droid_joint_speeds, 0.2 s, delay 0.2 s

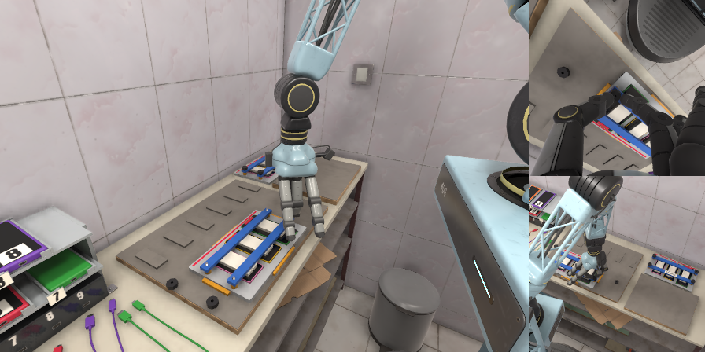R joints 49 34 32 138 -54 22 -91, 458 -150 78, -1 0 -100, -52 85 0, 10, tips 0 -17 176, 30 125 157, 0 16 178, -30 116 165. Torso joints 480. Camera 309 418 447, 33 -84 -43, -93 -37 1

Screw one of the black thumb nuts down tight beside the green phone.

[0.25, 0.13, 0.29, 0.00, -0.32, 0.20, -1.32, 0.99, 0.000, 0.009, 0.000, 0.000, 0.000, 0.000, 0.000, -0.015, 0.000, 0.000, 0.000, 0.000, 0.000]
